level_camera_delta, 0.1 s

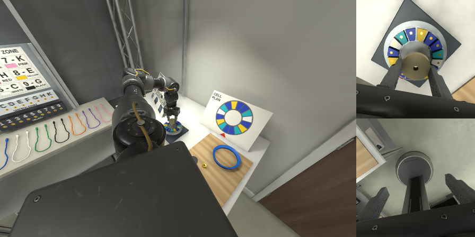R 268 388 -67, 0 100 0, 39 0 -92, 110. L -45 604 670, 0 100 0, 91 0 -41, 50. Base. Head 67 41. Camera 720, 0 66 75, 100 0 0

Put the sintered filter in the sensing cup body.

R500500500 L500502500500500500497 B500500500
